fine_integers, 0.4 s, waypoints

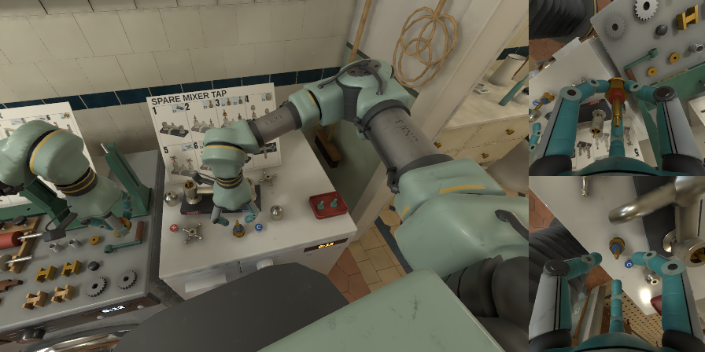R 421 -78 959, 0 0 -100, 31 -95 0, 50, tips 0 -33 146, 29 16 146, -28 16 146. L 474 191 1005, 0 0 -100, 13 99 0, 24, tips 0 20 146, 18 -10 146, -17 -10 147. Base. Head -22 49. Camera 100 -29 1483, 61 -25 -75, -38 -93 0
42134,-7818,95930,-31009,-4959,10,4958,0,-3291,14610,2874,1642,14627,-2818,1592,14632,47386,19142,100545,1983,31346,21,2435,0,1994,14646,1795,-1009,14599,-1750,-968,14659,0,0,0,-3869,8497

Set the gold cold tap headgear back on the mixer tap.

41933,-8272,94412,-31004,-4849,-15,4955,0,-3212,14669,2879,1656,14621,-2791,1568,14626,47380,19084,100556,2133,31327,25,996,-100,359,13928,102,54,13624,139,320,13466,-38,-8,5,-3858,8494
